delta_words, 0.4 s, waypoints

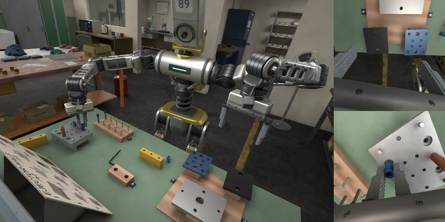R -371 499 717, 0 100 0, -76 0 -65, 16. L 256 298 454, 0 100 0, -72 0 69, 110. Base. Camera 590, 4 47 88, 100 -9 0

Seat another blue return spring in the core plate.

R right 2 down 3 near 1 close 16 L away 1 tipaway 0 B500500500
